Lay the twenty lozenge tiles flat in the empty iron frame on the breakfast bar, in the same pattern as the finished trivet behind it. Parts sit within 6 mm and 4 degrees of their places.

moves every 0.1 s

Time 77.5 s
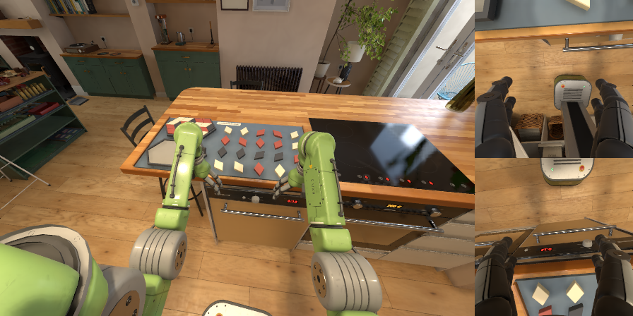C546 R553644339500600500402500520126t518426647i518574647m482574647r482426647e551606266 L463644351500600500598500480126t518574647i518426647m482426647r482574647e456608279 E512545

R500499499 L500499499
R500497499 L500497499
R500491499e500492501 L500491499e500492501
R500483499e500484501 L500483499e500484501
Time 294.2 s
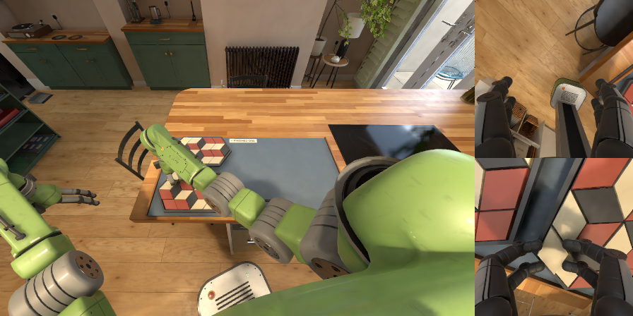C554 R430671350499600500547500412027t518477630i518520631m482520631r482478632e491613300 L363641297500600500575500567126t518574647i518426647m482426647r482574647e417604248 E475553

hold
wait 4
Rt500502499i500495498m500495498r500506497
R502498500t500499500i500499500m500499500r500501500
Ri500501500m500501500r500499500
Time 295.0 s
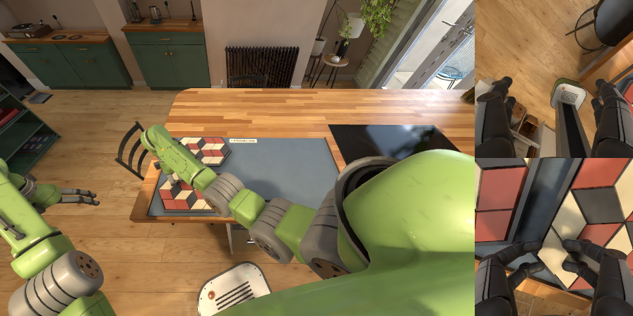C554 R430671350499600500547500412027t518477630i518520631m482520631r482478632e491613300 L363641297500600500575500567126t518574647i518426647m482426647r482574647e417604248 E475553

R501496499t500498500i500502500m500502500r500498500
R501490499t500497500i500503500m500503500r500497500
R502484499t500493501i500509500m500509500r500493500
R502476499t500493500i500510499m500510499r500492499
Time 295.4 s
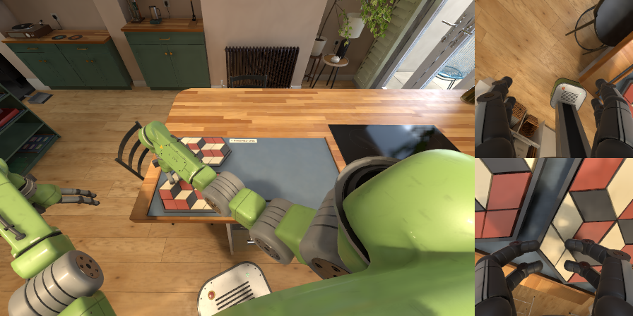C554 R430666349499600500547500412037t518472631i518525631m482525631r482473632e491612300 L363641297500600500575500567126t518574647i518426647m482426647r482574647e417604248 E475553

R502469499t500495500
R501466499m500504500
R501467500
R501471500t500501500
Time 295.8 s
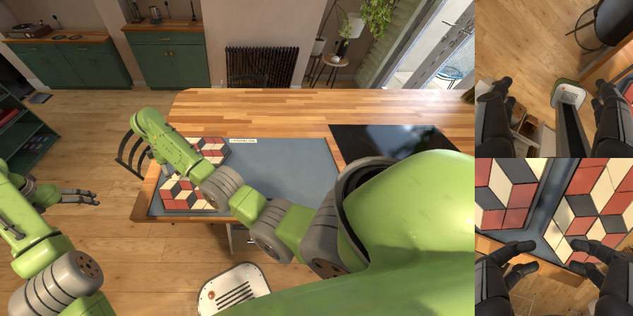C554 R430652350499600500547501412047t518468630i518531630m482531631r482469631e490606301 L363641297500600500575500567126t518574647i518426647m482426647r482574647e417604248 E475553

R502476499t500501500
R502482499
R502488499
R502494499
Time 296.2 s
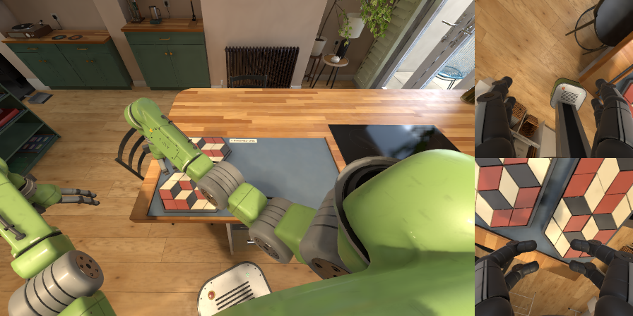C554 R430645349499600500547501412046t518469630i518531630m482531631r482469631e489602302 L363641297500600500575500567126t518574647i518426647m482426647r482574647e417604248 E475553

R502497500
hold
hold
hold
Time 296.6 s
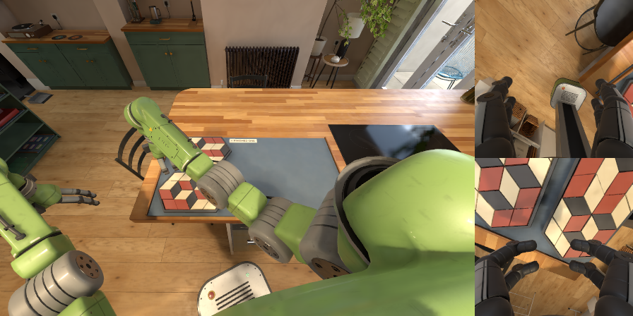C554 R430645350499600500547500412046t518469630i518531630m482531631r482469631e489601302 L363641297500600500575500567126t518574647i518426647m482426647r482574647e417604248 E475553

hold
hold
hold
hold
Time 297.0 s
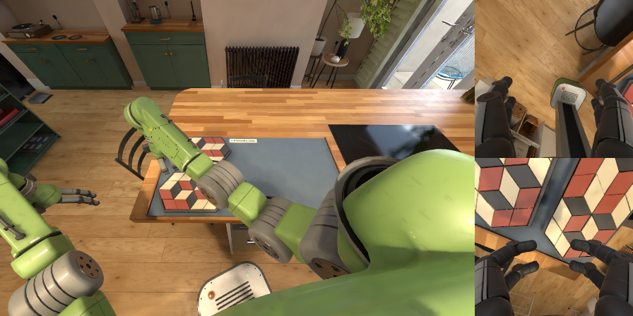C554 R430645350499600500547500412046t518469630i518531630m482531631r482469631e489601302 L363641297500600500575500567126t518574647i518426647m482426647r482574647e417604248 E475553

hold
hold
hold
hold
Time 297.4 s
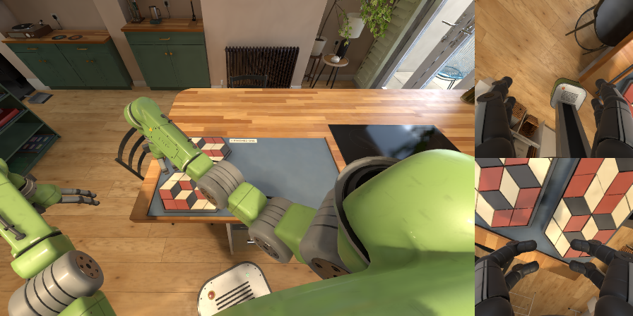C554 R430645350499600500547500412046t518469630i518531630m482531631r482469631e489601302 L363641297500600500575500567126t518574647i518426647m482426647r482574647e417604248 E475553

done
